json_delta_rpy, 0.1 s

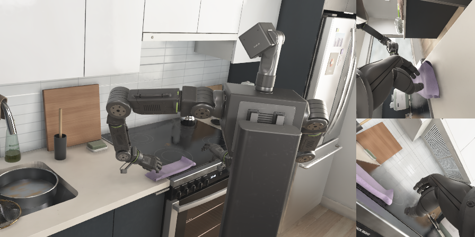R 435 117 997, 62 39 -68, 48 50 72, 50, tips 13 8 104, 18 70 105, 3 70 105, -10 71 102, -23 73 92. L 304 371 953, 66 -27 -70, 27 96 -11, 20, tips 13 -23 104, 18 -55 105, 3 -56 105, -11 -56 102, -23 -57 92. Camera -1170 345 1739, 94 -4 -33, 0 -99 11

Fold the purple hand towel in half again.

{"left": {"position": {"x": 0.1, "y": -2.3, "z": -6.7}, "rotation": {"roll": -0.4, "pitch": -0.3, "yaw": 0.0}, "grip": 0.24}}
